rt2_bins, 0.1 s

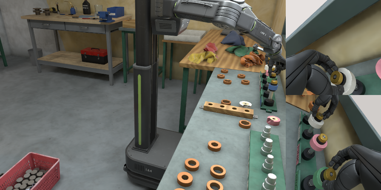R 610 -52 141, -1 -2 -100, 65 76 -2, 31, tips 13 18 104, 20 61 105, 6 61 106, -9 34 54, -18 33 49. L 610 145 139, -1 -1 -100, -91 -43 1, 31, tips 12 -18 104, 20 -62 106, 5 -61 105, -9 -33 54, -18 -34 48. Base. Camera 442 -1352 563, -35 83 -43, 92 39 0

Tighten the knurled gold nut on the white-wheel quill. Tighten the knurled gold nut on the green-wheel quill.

0 128 128 128 128 129 164 157 128 128 128 128 128 128 128 128 128 128 128 128 128 128 128 128 128 128 129 128 162 157 128 128 128 128 128 128 128 128 128 128 128 129 128 128 128 128 128 128
